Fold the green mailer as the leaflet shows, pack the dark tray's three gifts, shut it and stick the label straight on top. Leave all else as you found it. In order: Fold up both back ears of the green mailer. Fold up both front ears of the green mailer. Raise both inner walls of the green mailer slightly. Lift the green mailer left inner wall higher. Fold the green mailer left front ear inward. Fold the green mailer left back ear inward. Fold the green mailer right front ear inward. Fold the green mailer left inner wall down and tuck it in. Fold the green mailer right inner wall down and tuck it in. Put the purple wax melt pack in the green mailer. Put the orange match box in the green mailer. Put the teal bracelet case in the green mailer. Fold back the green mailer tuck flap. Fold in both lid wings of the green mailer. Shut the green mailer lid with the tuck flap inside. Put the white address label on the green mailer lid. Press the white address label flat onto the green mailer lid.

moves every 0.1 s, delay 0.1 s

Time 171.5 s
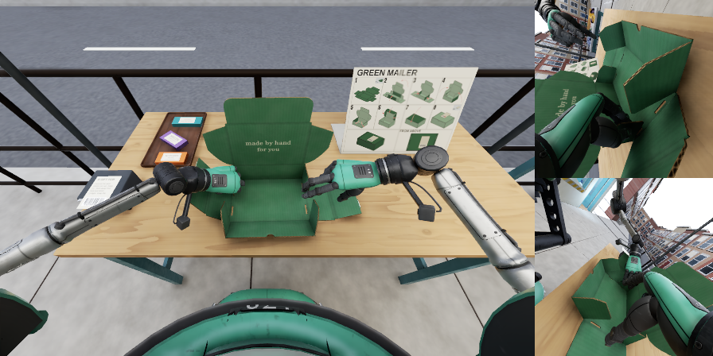C553 R536607313463592514407463496096t515491624i524602626m506602625r490540566l479539560e605585235 L471628334499585553400500498000t515461624i523447626m506448625r490457556l478459551e388574253 E500549

Rt511509502i502508497m500504500r500500502
Rt540533499i505522489m500519497r500498515l500499506
Rt555563482i508536476m500535490r496523547l496509531
Rt542580465i509536473m499542480r490574548l483545544
Rt516566464i506523479m499532480r488603514l472579519
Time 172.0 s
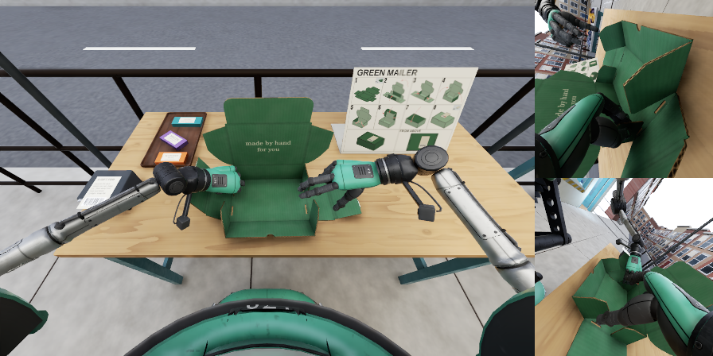C553 R536607313463592514407463496085t554520623i528620617m506621623r490539586l480538570e605585235 L471628334499585553400500498000t515461624i523447626m506448625r490457556l478459551e388574253 E500549

Rt499538476m499520482r491582484l474572494
Rt495515490i501505494m500509490l488543478
Rt496505497i501505494r499512488l498513487
Rt498502499i501505494r499506493l500505494
Rt507495499i493503497m499497503r505501500l505503497
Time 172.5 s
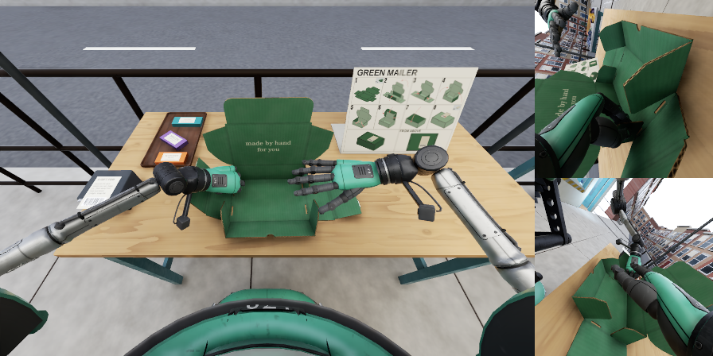C553 R536607313463592514407463496049t570587587i534644596m506657598r477644598l450621585e605585235 L471628334499585553400500498000t515461624i523447626m506448625r490457556l478459551e388574253 E500549

Rt505498496l505503497
Rt504499495m499497503r504499502l505503498
Rt516487497r501501498l505503497
Rt518485499r500502497
Rt517484499r500503496l502502497
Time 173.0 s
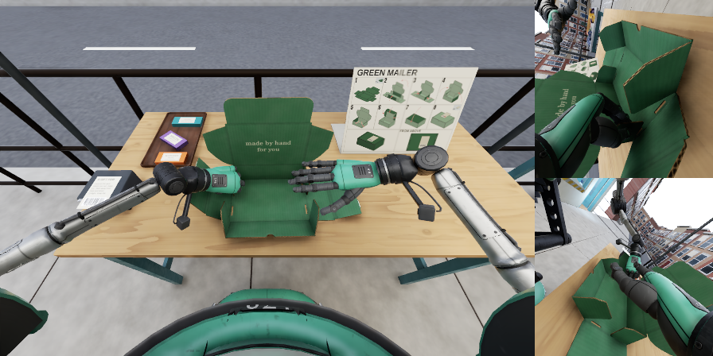C553 R536607313463592514407463496052t577583582i527646594m505653602r482646597l457624584e605585235 L471628334499585553400500498000t515461624i523447626m506448625r490457556l478459551e388574253 E500549

Rt514485496r500503496
Rt511490494
Rt509490495
Rt508491494r500502498l500502497
Rt507493493
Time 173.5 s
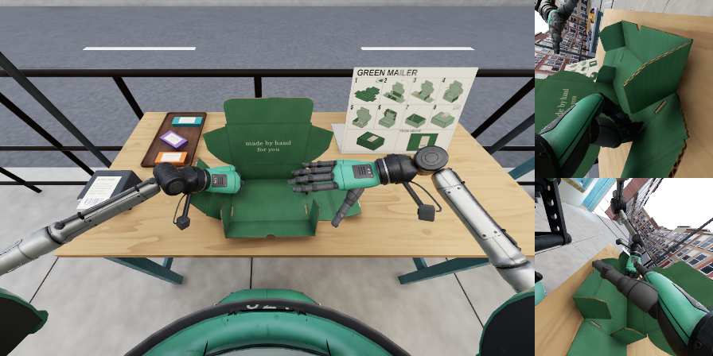C553 R536607313463592514407463496074t601561577i527646594m505653602r482647595l460624584e605585235 L471628334499585553400500498000t515461624i523447626m506448625r490457556l478459551e388574253 E500549

Rt507492494
Rt507491494r500499502
R499502500501500501500t507491493r500498503
R498510499508499502500t507493490r500498502
R496519498515497503500t507493488r500501498
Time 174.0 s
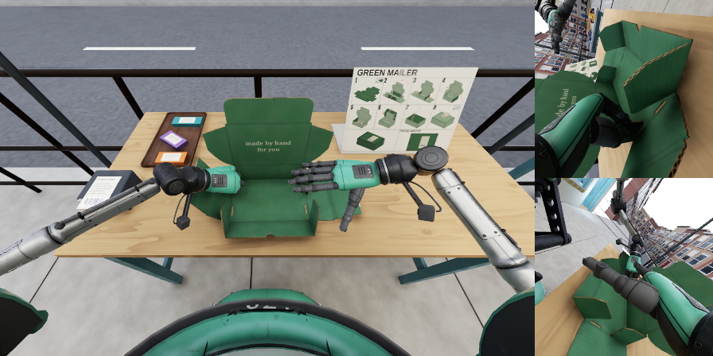C553 R536607313462592514407463496087t611548568i527646594m505653602r482647595l460624584e605585234 L471628334499585553400500498000t515461624i523447626m506448625r490457556l478459551e388574253 E500549

R494524498519497504500t506494488
R494525498519497505500t505491489r500503496
R494526498519497505500t504492492
R495527499519497504500t503489493
R496531499515497503500t503488494r500503496
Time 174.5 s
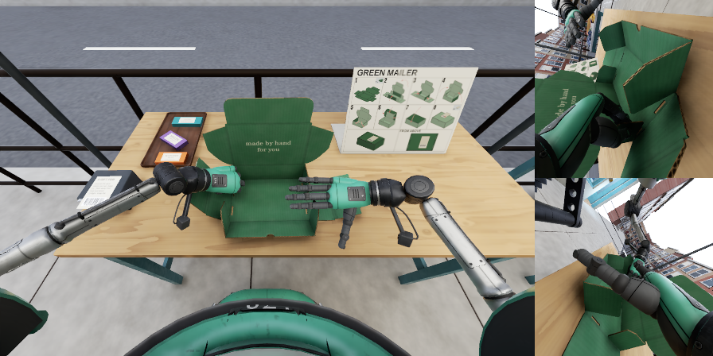C553 R533618313455580539411459479096t620537551i527646593m505653602r482646597l460624584e598591223 L471628334499585553400500498000t515461624i523447626m506448625r490457556l478459551e388574253 E500549

R497534501510498502500
R498527506501499501500t501493497
R499515512493500500500t501495497r500501499
R499507516488500499500
R499504518486500499500i500501498
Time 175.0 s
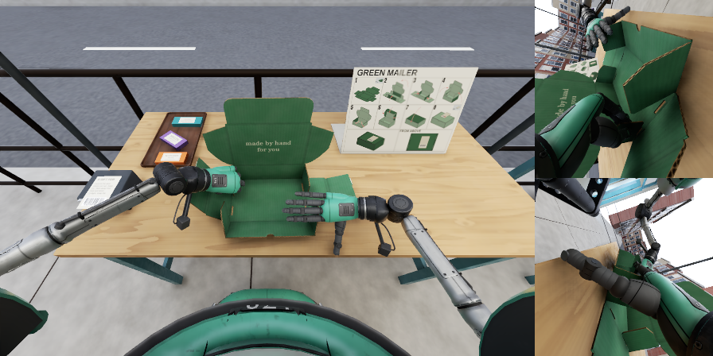C553 R532632315450574546413458473096t623524544i527647593m505653602r482648593l460624584e592595223 L471628334499585553400500498000t515461624i523447626m506448625r490457556l478459551e388574253 E500549

R499506520485500499500i501502497r500499501 Lt503486495i498511495m500505498
R499509520485500499500
R499512518485500499500i502502497r500498502
R500514516486500499500i502502497r500497503
R500516515488500499500
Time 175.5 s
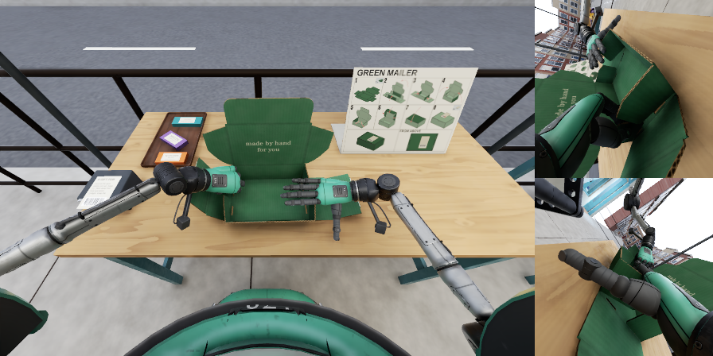C553 R531634324450583525413453484096t623523543i528649590m505653602r482647595l460624584e591595239 L471628334499585553400500498000t515461624i523448625m506448625r490457556l478459551e388574253 E500549

R499516513490500499500i500500499
R499514506491500499500i499498504
R500511500493500499500i498495508
R500509496493500499500i498494508
R500509495494500499500i498494508l499502497
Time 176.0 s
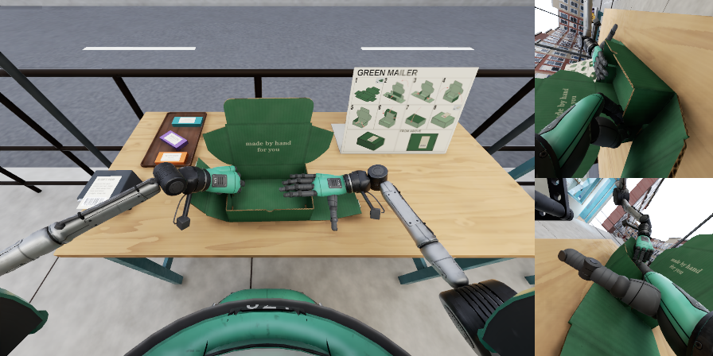C553 R531639328451587509413451492096t623522543i527648590m505653602r483645597l460625583e588595249 L471628334499585553400500498000t515461624i523448625m506448625r490457556l478459551e388574253 E500549

R500509495i499494507 L499503502499500500500
Ri501493507l499502497
Ri503495505l498502497
Ri505498502
Ri505503497
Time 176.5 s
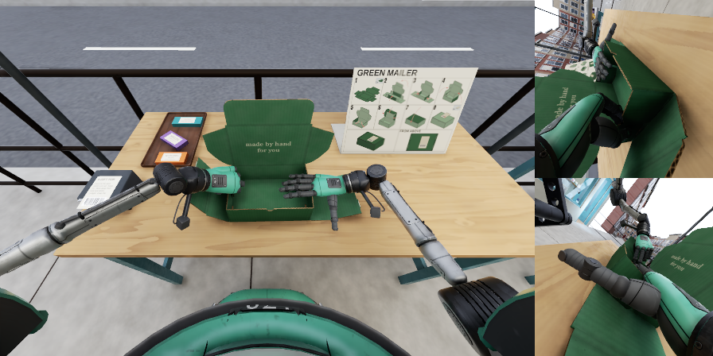C553 R531639327451587505413451495096t623522543i526639601m505653602r483645597l459627579e588595250 L471628334499585553400500498000t515461624i523448625m506448625r490457556l478459551e388574253 E500549

R500509498499500500500i504505495l500499501
R501510497497500500500i501506493l501498503
R501511495496500499500i497504494l503496506
Ri494503496l503495506
Ri493503496l502495506
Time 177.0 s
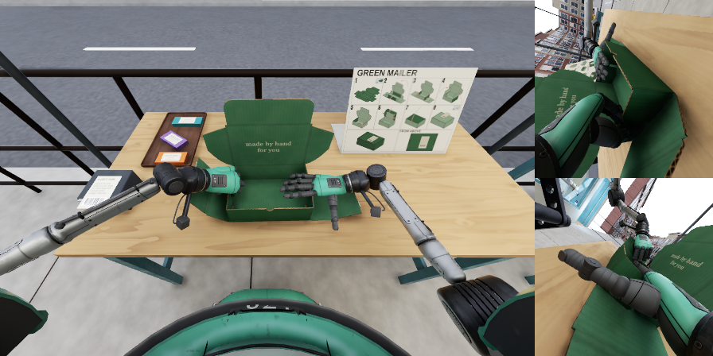C553 R531640327451587502413451497096t623522543i529647593m505653602r483645597l460627580e587594251 L471629335499585553400500498000t515461624i523448625m506448626r490457556l478459551e388574254 E500549

Rl501495506
Ri500501498l498498503
Ri506500500l497498503 Lt502489497i498508497m500503499
Ri507499501l496498503 L500501502t501496499i499503499m500501499
Ri507500500l496497502 L500501501t500501500i500499500m500499500
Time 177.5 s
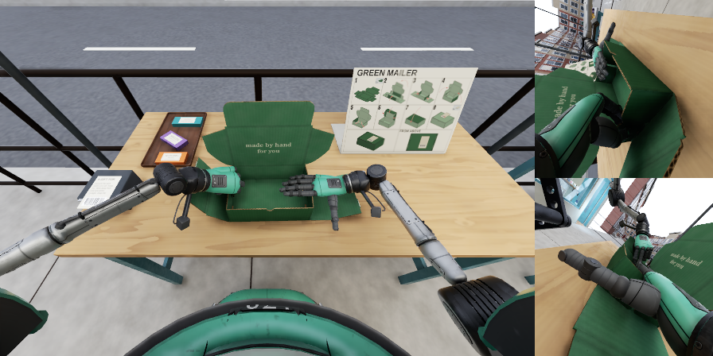C553 R531640327451587502413451496096t623522543i524649590m505653602r483645597l460623585e588594250 L471629334499585553400500498000t515461624i524448625m506448626r490457556l478459551e388574254 E500549

R500511498i507499500l497500500 Lt500501500i500499500m500499500
Ri505501498l499502497 L500498499t500502500i500498500m500498500
Ri501499502l502502497 L500481490t500502500i500498500m500498500
Ri495495508l504503497 L501462482t500505500i500493500m500493500r500501501l500501501
Ri492495508l504503497 L500450486t500510500i500489500m500488500r500501502l500501504
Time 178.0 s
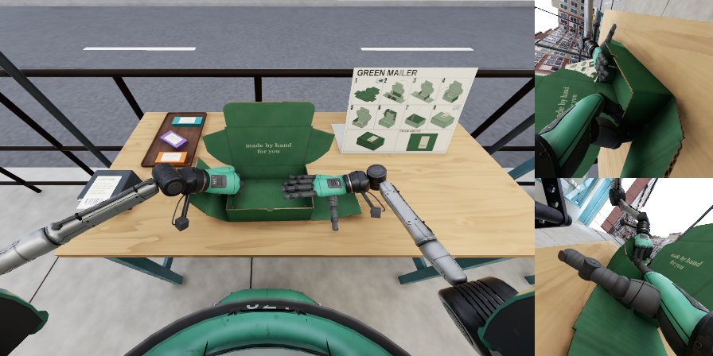C553 R531639327451587503413451496096t623522543i532649589m505653602r483645597l459624584e588594250 L471626332499585553400500498004t515464625i524445626m506445626r490457556l478459551e387573252 E500549

Ri493496505l503502497 L497449497499500499500t500515500i500486500m500484500r500502506l500501503
Ri494500500l500502497 L484457503495500493500t500517500i500484500m500484500r500501504l501501506
Ri497501498l497501497 L469468503491501487500t500511500r500503504
Ri502501498l494501497 L458477502490501482500r500502503l501501504
Ri507502497l494501497 L455484501490500480500r500501503l500500502
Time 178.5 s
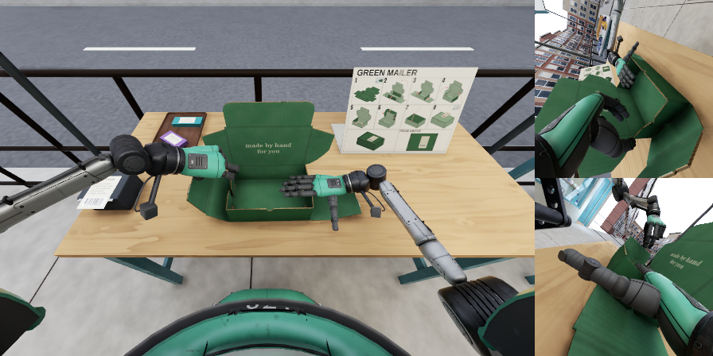C553 R531640326451587502413451496096t623522543i522646593m505653602r483645597l462627580e587594250 L465603329507588548400509499042t515482625i524425626m506425626r490460561l479460557e378559249 E500549

Ri507502497l494501497 L453489501490500480500l500500501
Ri507502497 L452494501490500480500
Ri506502497l499501498 L451507501493501480500r500499501
Rl503501499 L453523501497500481500r500499501e503518488
Ri500502497l506500501 L467540501500500486500r500499501e511543490
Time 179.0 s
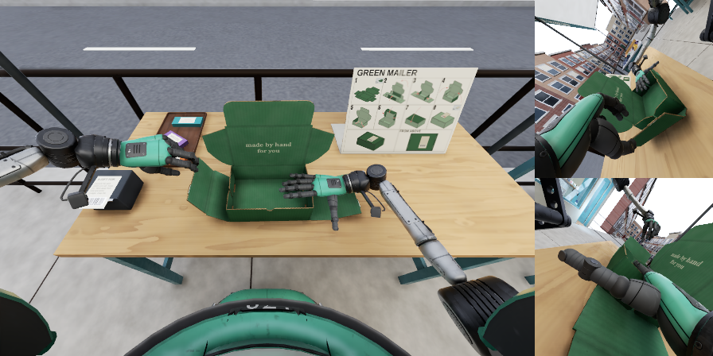C553 R531640327451587502413451497096t623522543i531648591m505653602r483645597l455628578e587594250 L442598327539586533410543496045t515483625i524423626m506424626r490460564l479461559e372547239 E500549

Ri495501498l506499502 L485552501500499493500r500500501
Ri493500500l505499503 L507555501
Ri493497505l502499501 L521550502
Ri494494507l497500500 L519532501
Ri497494508l495497503 L508513501500500500500
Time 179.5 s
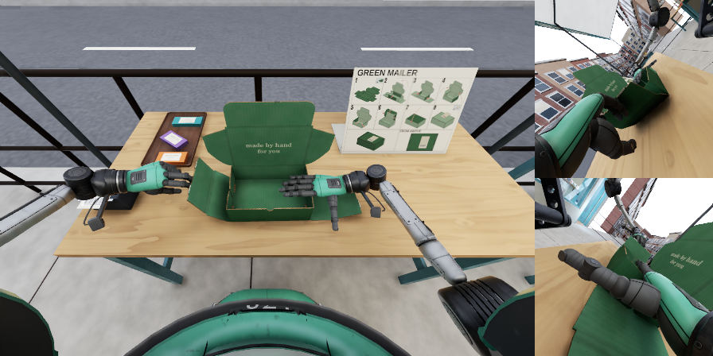C553 R531640326451587502413451496096t623522543i525650589m505653602r483645597l464627580e588594250 L438621327550580533416554495045t515483625i524423626m506424626r490460566l479461559e380568237 E500549

Ri502494508l495494507 L501502500
Ri506495506l495494507
Ri506494507l497494506 L501499501
Ri506495505l499495505 L508496502500500499500
Ri505497503l502497504 L516491502500500497500
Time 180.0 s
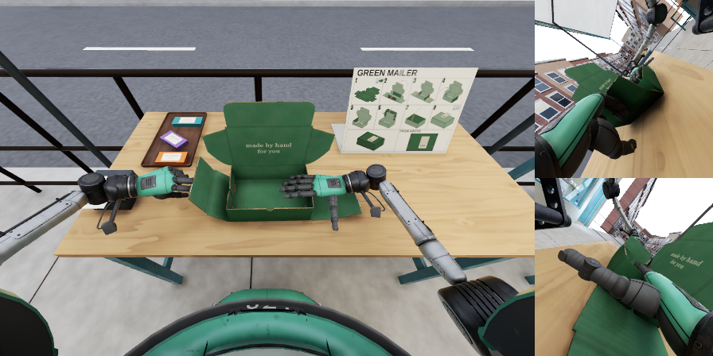C553 R531640327451587502413451496096t623522543i527642599m505653602r483645597l457622586e588594250 L440624327550580534416555495045t515483625i524423626m506424626r490460566l479461559e381570238 E500549

Ri503500499l505500501 L521487502500500495500
Ri499504496l505502498 L522486502500500495500
Ri495506493l505503497 L522487502500500495500e502503502
Ri494505494l503503496 L523488502500500494500e503504503
Ri493503496l499503496 L524490501500500494500m500499500
